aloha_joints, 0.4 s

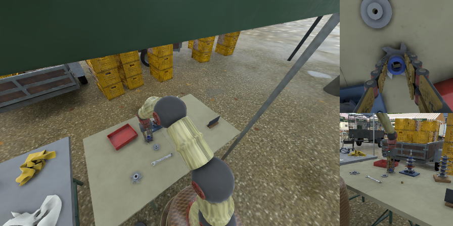R joints -20 24 32 81 0 43 10, 611 212 34, 0 0 -100, -18 98 0, 32. Torso joints 163. Base. Camera 57 174 856, 68 -18 -71, -25 -97 0
[-0.349, 0.417, 0.562, 1.411, 0.004, 0.743, 0.167, 0.24, 0.163, 0.000, 0.000, 0.000]

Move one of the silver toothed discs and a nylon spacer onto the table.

[-0.349, 0.426, 0.565, 1.408, 0.003, 0.736, 0.168, 0.33, 0.163, 0.000, 0.000, 0.000]
